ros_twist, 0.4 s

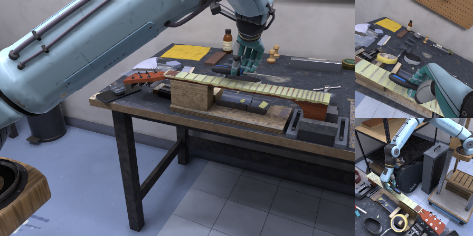R 914 -291 167, -8 23 -97, 100 -3 -9, 14, tips 16 33 124, 21 61 125, 4 63 126, -12 58 122, -28 60 110. Camera 8 -535 542, 78 38 -50, 42 -91 -3

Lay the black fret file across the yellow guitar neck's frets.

twist: {linear: {x: 0.001, y: 0.009, z: 0.001}, angular: {x: 0.00, y: 0.00, z: 0.00}}
gripper: {position: 0.001}
thumb: {thumb_x: 0.000, thumb_y: 0.000, thumb_z: 0.000}
index: {index_x: 0.000, index_y: 0.000, index_z: 0.000}
middle: {middle_x: 0.000, middle_y: 0.000, middle_z: 0.000}
ring: {ring_x: 0.000, ring_y: 0.000, ring_z: 0.000}
little: {little_x: 0.000, little_y: 0.000, little_z: 0.000}
